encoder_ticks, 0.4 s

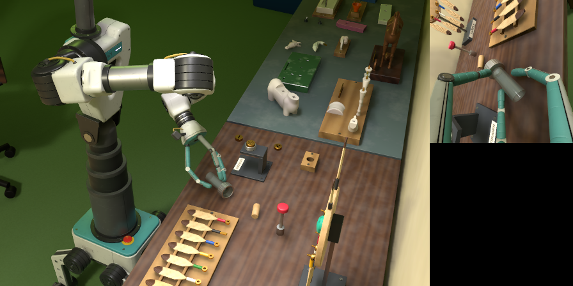R joints 108 -12 -125 116 -117 105 160, 454 -23 30, 73 -41 -54, -47 26 -84, 46, tips 0 -29 199, 26 15 199, -26 15 199. Torso joints 281. Base. Camera 975 -1086 1088, -35 71 -61, 89 45 0
3277,1912,630,3369,722,3246,3872,46,0,-29,199,26,15,199,-26,15,199,281,0,0,2048

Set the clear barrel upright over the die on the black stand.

3275,1920,621,3366,711,3237,3866,33,0,-22,199,19,11,199,-20,11,199,281,0,0,2048
